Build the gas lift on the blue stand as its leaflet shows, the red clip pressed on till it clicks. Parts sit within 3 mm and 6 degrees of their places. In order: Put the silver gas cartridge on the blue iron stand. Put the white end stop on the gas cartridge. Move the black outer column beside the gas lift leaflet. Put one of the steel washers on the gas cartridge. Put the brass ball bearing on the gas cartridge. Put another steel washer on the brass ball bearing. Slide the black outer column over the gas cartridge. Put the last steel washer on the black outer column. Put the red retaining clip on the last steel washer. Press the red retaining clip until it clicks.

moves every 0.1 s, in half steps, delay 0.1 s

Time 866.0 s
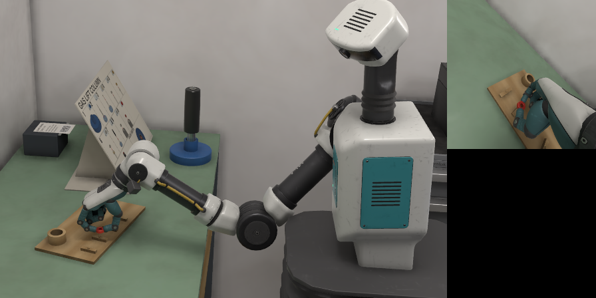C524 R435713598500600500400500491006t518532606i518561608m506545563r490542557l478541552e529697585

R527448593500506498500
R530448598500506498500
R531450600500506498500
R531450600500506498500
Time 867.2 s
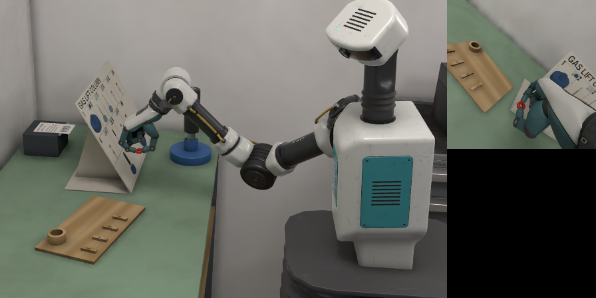C524 R453685658505600500400505503006t518532606i518561608m506545563r490542556l478542551e535685640

R535452601500506500500
R535452601500506500500
R538452599500506500500
R538452599502506500500
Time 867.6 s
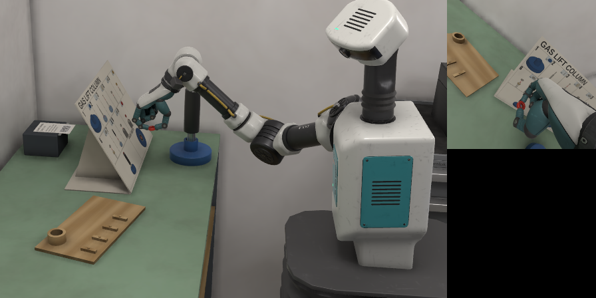C524 R459677678506600499400506507006t518532606i518561608m506545563r490542556l478542551e542674655

R540454597502508500500
R540454597
R542454596500506502500
R544456596500508502500
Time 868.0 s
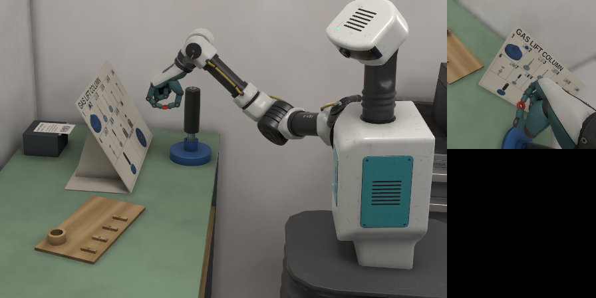C524 R467668698506600500401506511006t518532606i518561608m506545563r490542556l478542551e547663664

R546458597501508504500
R548462597501508504500
R551466595503508505500
R550478589503506505500
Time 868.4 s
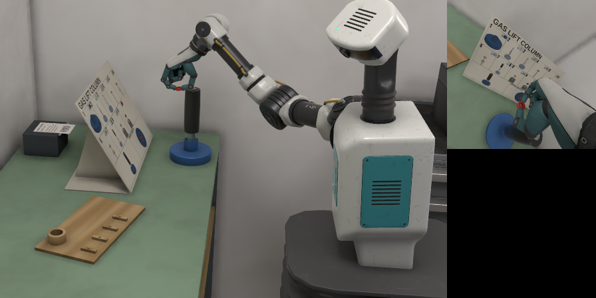C524 R476661718503600499401503516006t518532606i518561608m506545563r490542556l478542551e548653668

R546488578503506505500
R538496558
R527500538502504502500
R515500517
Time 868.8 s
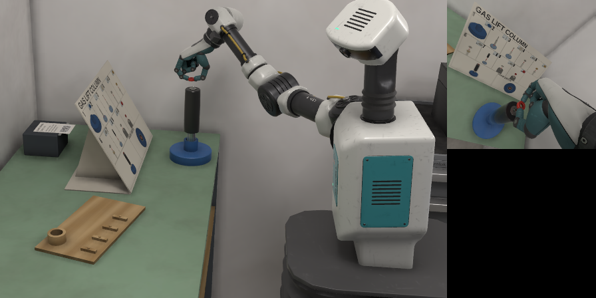C524 R484659733500600499402500520006t518532606i518561608m506545563r490542556l478542551e546644669

hold
hold
hold
hold
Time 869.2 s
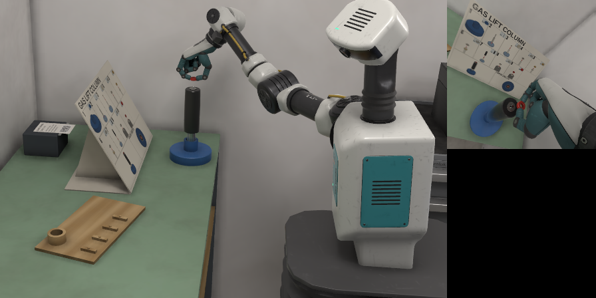C524 R485660735500600500402500521006t518532606i518561608m506545563r490542556l478542551e545642669

hold
R505496493
R506496491
hold
hold
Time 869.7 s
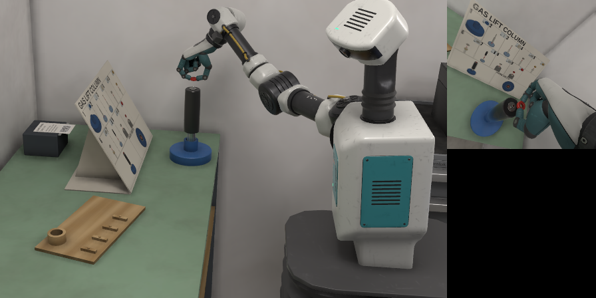C524 R485660735500600500402500521006t518532606i518561608m506545563r490542556l478542551e546643669

hold
R500508488
R500518482
R501524482
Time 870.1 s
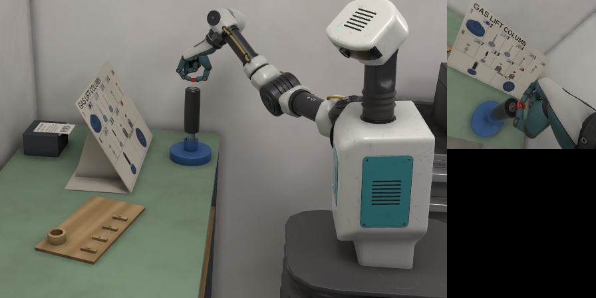C524 R484661734500600500402500521006t518532606i518561608m506545563r490542556l478542551e547644669

R504520489
R503512493
Rt499504498i502492496r500501500
hold
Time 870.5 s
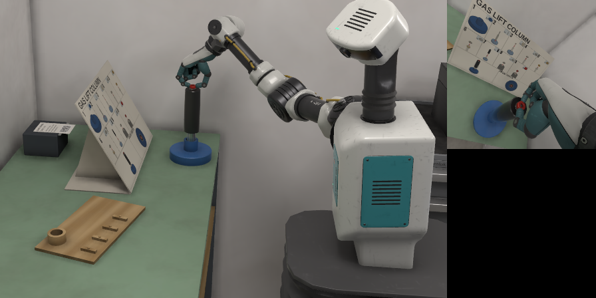C524 R485665732500600500402500521006t518532607i518561608m506545563r490542556l478542551e553648671

hold
Rt500502499i500496498
Rt501500500i499500500r500499500
Rt500498500i499502500
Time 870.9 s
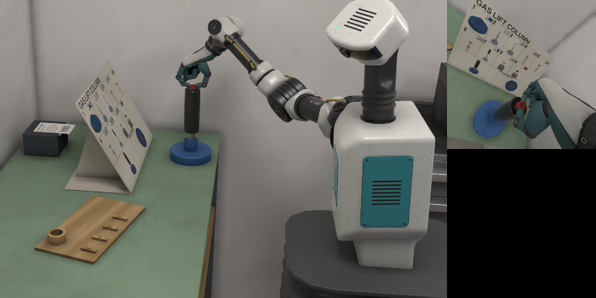C524 R484665732500600500402500521006t518532607i518561608m506545563r490543556l478542551e553648671

Rt500495502i500504500
Rt500496501
Rt500498499i500502500
Rt500500499i500501500m500499505r500500503l500498504
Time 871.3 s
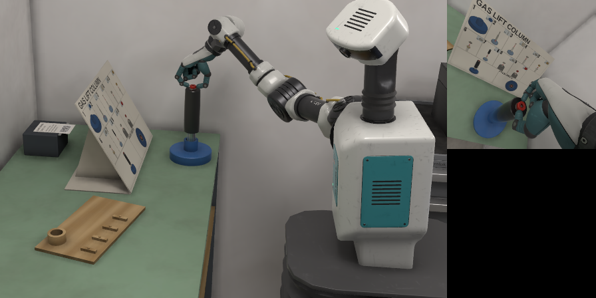C524 R484665732500600500402500521013t518527608i518565608m506545563r490542556l478542551e553648671

Rt499501499m500498507r500499504l500499503
R505490497m500498507r500499507l501498505
R503480496m500500506r500499505l501500503
R503476496t500505500i500495500m500501505r500499505l501499505
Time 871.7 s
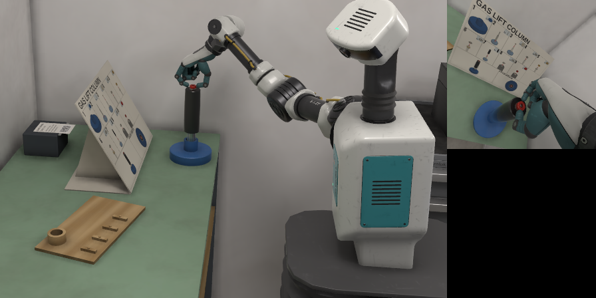C524 R484664732500600500402500521011t517528606i518565608m506542570r490541562l478540556e553648671

hold
Ri500495500r500500502
Rt500502500i501495500
Rt500502500i501495500
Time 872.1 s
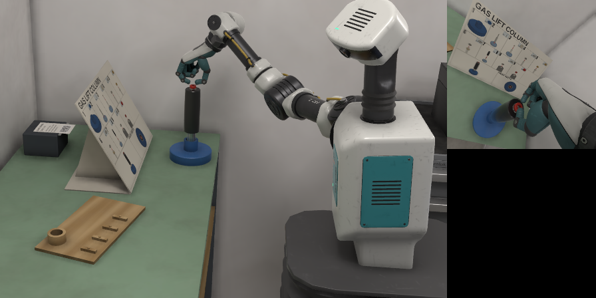C524 R484662732500600500402500521004t517533607i518560608m507544574r490540566l479539559e550647670

Rt500502500i501495500
Rt500503500i500495500
Rt500503500i500495500
Rt500503500
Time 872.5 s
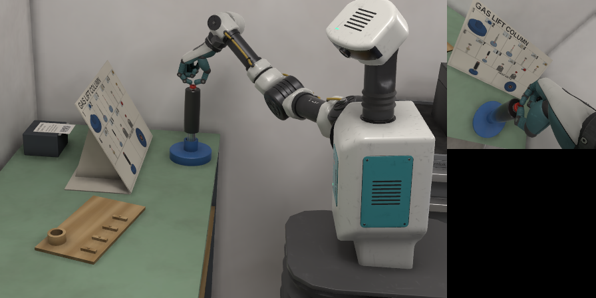C524 R484662732500600500402500521000t517536607i519554608m507544574r490540566l479539560e550647670

Rt500503499i500498499
R503500496t500504499
R503508494t500504500
R503514494t500504500
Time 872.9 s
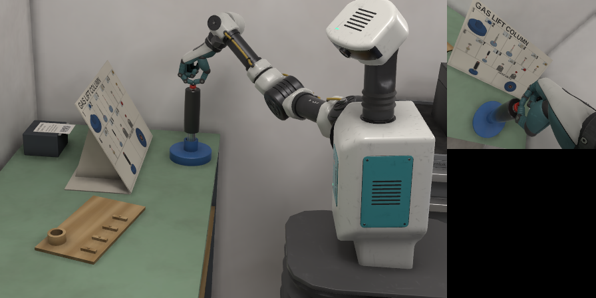C524 R484662732500600500402500521000t517539606i519552608m507544574r490540566l479539560e550647670

R505518497t500500499i500499499
R503524496t501505497i501493497m500500498r500500498l500500499
R502532498t502511494i502488494m500500497r500500497l500500497
R500532498t503514493i503486493m500500497r500500497l501500497
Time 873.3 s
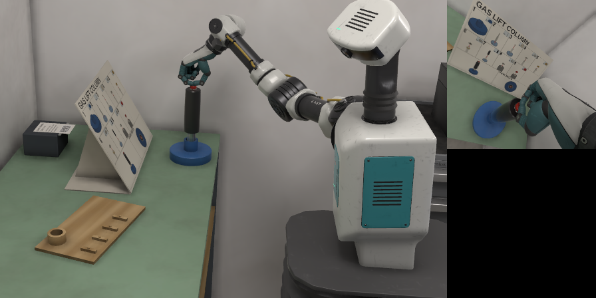C524 R485664732499600501402499521000t517540605i519551606m507544573r490540565l479539559e553648671

Rm500500497r500500497
R500532500m500500497r500500497l501501498
Rm500500497r500500497l500500498
Rm500500497r500500497l500500498
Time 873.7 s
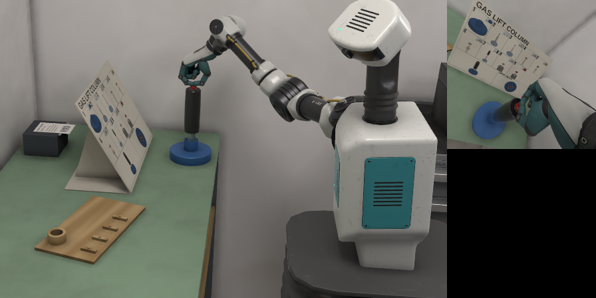C524 R485664732498600501402498521000t517541604i520551606m507544569r490540561l479540556e553648671

Rm500500497r500501497l500500498
Rm500500497l500501498
R500530500m500500497r500501498l500501498
R500518500m500500497r500501498l500501498
